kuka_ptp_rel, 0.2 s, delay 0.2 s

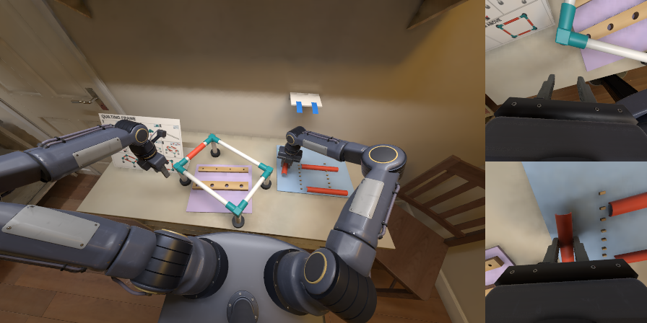R joints 23 69 43 77 -70 67 51, 568 -168 55, 0 -1 -100, -16 -99 0, 27. L joints 82 27 75 111 -51 67 -9, 363 381 212, 0 0 -100, -38 -92 0, 44. Torso joints 576. Base. Camera 46 9 780, 58 7 -81, 11 -99 0

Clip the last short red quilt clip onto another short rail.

R: PTP_REL {A1 -1.06, A2 -4.74, A3 1.74, A4 2.00, A5 3.51, A6 3.00, A7 3.12}
R: GRIP(0.0)
